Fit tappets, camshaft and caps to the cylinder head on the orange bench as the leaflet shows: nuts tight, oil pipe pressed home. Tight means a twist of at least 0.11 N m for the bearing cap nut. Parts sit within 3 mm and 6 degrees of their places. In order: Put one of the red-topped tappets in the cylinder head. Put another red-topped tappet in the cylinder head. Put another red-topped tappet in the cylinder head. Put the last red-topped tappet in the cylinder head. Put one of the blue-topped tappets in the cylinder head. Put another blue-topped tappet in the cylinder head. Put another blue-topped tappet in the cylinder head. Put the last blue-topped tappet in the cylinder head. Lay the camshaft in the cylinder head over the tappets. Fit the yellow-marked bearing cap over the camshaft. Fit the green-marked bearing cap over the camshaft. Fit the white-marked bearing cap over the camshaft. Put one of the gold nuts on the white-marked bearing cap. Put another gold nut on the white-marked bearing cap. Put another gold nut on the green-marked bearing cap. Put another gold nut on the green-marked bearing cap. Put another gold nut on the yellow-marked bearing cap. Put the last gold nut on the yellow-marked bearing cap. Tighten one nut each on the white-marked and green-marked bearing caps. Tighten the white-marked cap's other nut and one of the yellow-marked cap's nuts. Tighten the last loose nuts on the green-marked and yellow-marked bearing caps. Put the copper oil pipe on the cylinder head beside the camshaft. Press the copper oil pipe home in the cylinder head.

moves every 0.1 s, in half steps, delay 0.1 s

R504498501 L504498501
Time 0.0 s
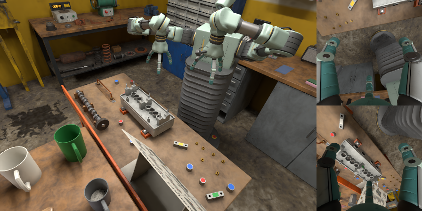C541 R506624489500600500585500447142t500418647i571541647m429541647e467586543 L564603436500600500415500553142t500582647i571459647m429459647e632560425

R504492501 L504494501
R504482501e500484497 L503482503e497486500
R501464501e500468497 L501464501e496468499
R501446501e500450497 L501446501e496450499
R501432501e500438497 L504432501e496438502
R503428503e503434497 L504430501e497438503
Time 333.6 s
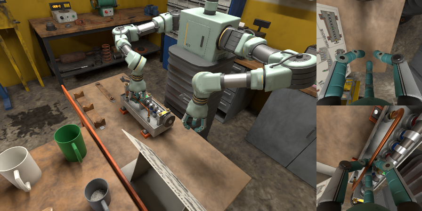C541 R477655439498600503580500560000t500492643i505500645m495501645e452588503 L545644385500600500533500594024t500520647i518490646m482490647e609560369

R500510503
R500506503
hold
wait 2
Rt500520486i470485471m529485472
Rt500507495i486494488m514494488
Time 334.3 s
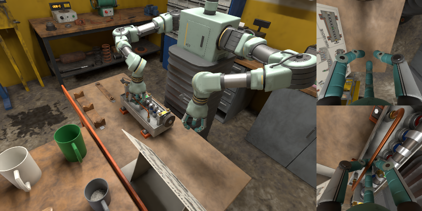C541 R477657439498600503580500560000t500492643i505500645m495501645e452589503 L545644385500600500533500594024t500520647i518490646m482490647e609560369

Rt500491501i507506499m493506499
Rt500486503i515511502m485511502
hold
hold
hold
hold
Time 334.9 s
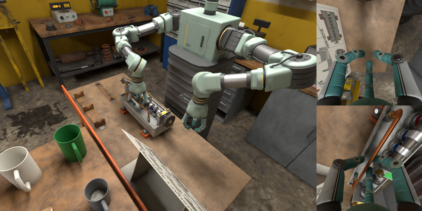C541 R477657439498600503580500560028t500478646i519511647m481511646e452589503 L545644385500600500533500594024t500520647i518490646m482490647e609560369

R499498504
R499498504498498499500
R499498504497496497500
R499496504495494496500
R499496504495494496500
hold
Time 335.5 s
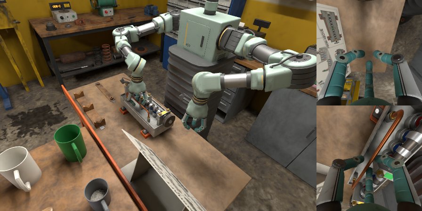C541 R477657440499600501579500561030t500477646i520511647m480512646e451590504 L545644385500600500533500594024t500520647i518490646m482490647e609560369

R499490504
R500476503
R500462503
R500456503
R500462503
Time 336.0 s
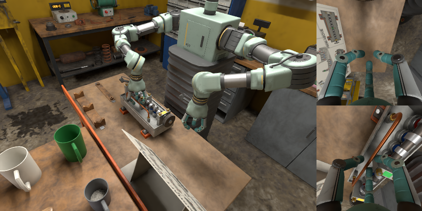C541 R477653440500600500578500562030t500477646i520511647m480512646e451587505 L545644385500600500533500594024t500520647i518490646m482490647e609560369

hold
hold
hold
hold
Rt500505500i495497500m504498500
hold
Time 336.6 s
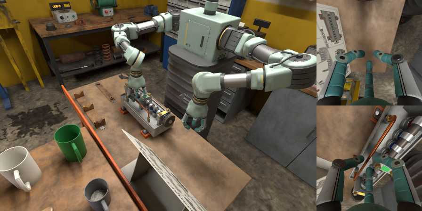C541 R477650440500600500578500562029t500478646i520511647m480512646e450585505 L545644385500600500533500594024t500520647i518490646m482490647e609560369

Ri495497500m504498500
Rt500505500i495497500m504498500
Ri495497500m504498500
Rt500505500i495497499m504497500
Rt500505500i495497499m504497500
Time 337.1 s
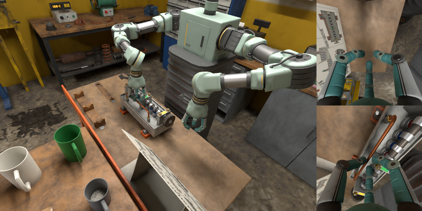C541 R477650440500600500578500562014t500485646i512507647m486508647e450585505 L545644385500600500533500594024t500520647i518490646m482490647e609560369

Rt500505500i495497500m504497500
Rt500505500i496498500m504498500
Rt500505500i496498500m505498500
Rt500505500i496498500m505498500
Rm505497500
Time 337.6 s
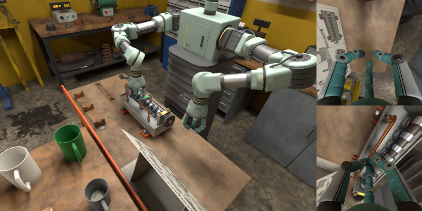C541 R477650440500600500578500562001t500492647i507504647m492505647e450585505 L545644385500600500533500594024t500520647i518490646m482490647e609560369

Rt500503499i496497498m503498498
Rt500506497i493495496m506496496
Rm506496496
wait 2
R500502503
R500506503
R500512503t500505497
